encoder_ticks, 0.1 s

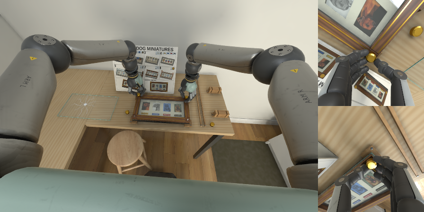R joints 93 13 -116 62 -70 15 -93, 632 -131 55, -3 -1 -100, -58 -81 3, 15, tips 0 -16 144, 23 14 145, 0 17 147, -23 12 145. L joints 95 20 -118 67 -65 15 80, 646 183 56, 2 -3 -100, -53 85 -3, 14, tips 0 15 144, 23 -14 147, 0 -16 147, -23 -11 145. Torso joints 718. Base. Head 4 54. Camera 129 7 654, 58 4 -82, 7 -100 0
3106,2193,730,2756,1247,2217,988,15,0,-16,144,23,14,145,0,17,147,-23,12,145,3128,2280,701,2807,1310,2214,2964,14,0,15,144,23,-14,147,0,-16,147,-23,-11,145,718,0,0,2048,2094,2668

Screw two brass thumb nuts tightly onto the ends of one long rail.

3084,2191,769,2719,1220,2200,1271,0,0,-6,140,23,11,144,0,7,144,-23,11,144,3155,2252,630,2804,1359,2272,2684,0,0,7,141,23,-8,144,0,-9,145,-23,-10,145,720,0,0,2048,2093,2667
